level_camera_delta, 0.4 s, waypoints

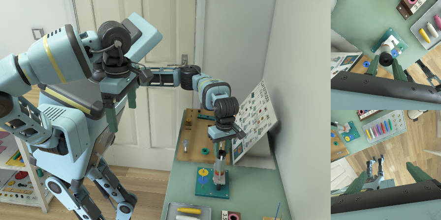R -122 395 630, 0 100 0, -30 0 -95, 110. L 208 724 863, 0 100 0, -94 0 -35, 36. Base. Camera 904, -1 52 86, 100 2 0

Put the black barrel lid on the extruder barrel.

R499500500 L500504500500500500490 B500500500
